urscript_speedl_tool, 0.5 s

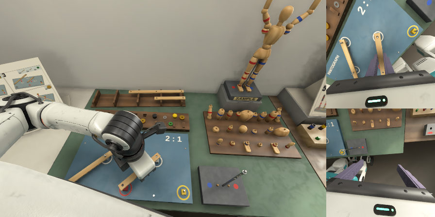R 387 265 30, 0 100 0, 96 0 -28, 128. L -77 488 140, 0 100 0, 66 0 -75, 19. Base. Head 16 50. Camera 565, 0 76 65, 100 0 0

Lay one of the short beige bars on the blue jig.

speedl(in_tool([0.000, 0.000, 0.000, 0.00, 0.00, 0.00]), a=5) # right
rq_move(0) # right
speedl(in_tool([-0.002, -0.001, 0.019, 0.00, 0.00, 0.00]), a=5) # left
rq_move(254) # left
set_base([0.000, 0.000, 0.000])
set_head([0.00, 0.00])
